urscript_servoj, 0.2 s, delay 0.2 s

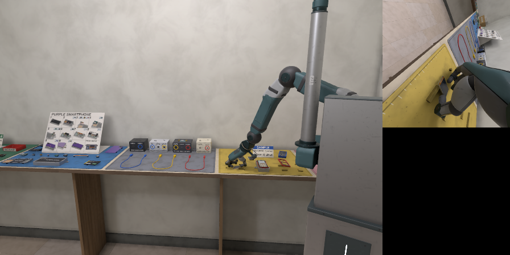R joints -79 58 98 -14 -44, 186 585 855, 44 6 -90, -39 91 -13, 24, tips 17 20 107, 17 74 108, 6 43 74. Torso joints 743. Base. Camera -1080 -23 1405, 79 58 -22, 59 -81 -1
servoj([-1.3787, 1.0165, 1.7159, -0.2453, -0.7663])
rq_move(192)
set_thumb([0.017, 0.020, 0.107])
set_index([0.017, 0.074, 0.108])
set_middle([0.006, 0.043, 0.074])
set_torso([0.743])
set_base([0.000, 0.000, 0.0000])

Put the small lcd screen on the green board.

servoj([-1.3800, 1.0239, 1.7132, -0.2536, -0.7647])
rq_move(210)
set_thumb([0.017, 0.025, 0.107])
set_index([0.017, 0.069, 0.108])
set_base([0.000, 0.000, -0.0004])
